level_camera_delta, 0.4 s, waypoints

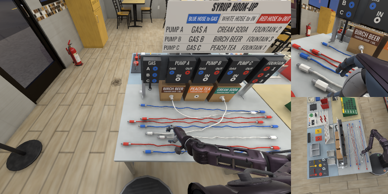R 130 606 247, -44 89 16, 0 -18 98, 43, tips 12 11 105, 20 67 105, 5 67 105, -8 34 55, -18 32 50. Base. Head -9 49. Camera 660, 0 75 66, 100 0 0

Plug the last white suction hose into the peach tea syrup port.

R493512503500500500491t500505500i500495500m500496501r500500500l500500500 B500500500 E500500
